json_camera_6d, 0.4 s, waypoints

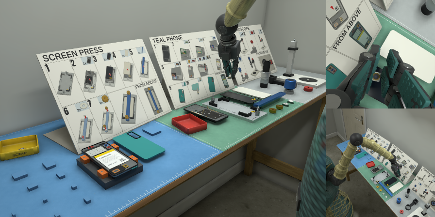R 304 -167 1235, 25 69 68, 85 19 -50, 14. Base. Camera 1262, 0 -93 -37
{"arm": {"position": [0.304, -0.167, 1.235], "rotation": [0.470, -0.702, 0.534, 0.847, 0.190, -0.496], "gripper": 0.014}, "base": [0.000, 0.000, 0.000]}

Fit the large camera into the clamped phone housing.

{"arm": {"position": [0.206, -0.131, 1.127], "rotation": [0.152, -0.721, 0.676, 0.986, 0.061, -0.156], "gripper": 0.010}, "base": [0.000, 0.000, 0.000]}
